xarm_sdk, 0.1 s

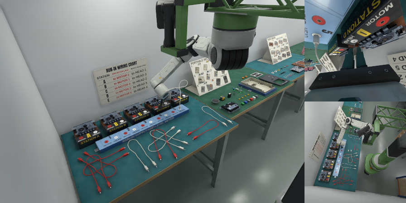R 852 -76 104, 53 -49 -70, 68 73 0, 12. Base. Camera -83 594 812, 73 -43 -53, -54 -84 -5
arm.set_servo_cartesian([852.1, -76.2, 104.0, 179.9, 45.8, 137.2])
arm.set_gripper_position(109)
base.move(0.0, 0.0, 0.0)

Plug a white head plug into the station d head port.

arm.set_servo_cartesian([852.3, -76.2, 96.6, 179.9, 45.8, 137.2])
arm.set_gripper_position(0)
base.move(-0.1, 0.0, 0.0)
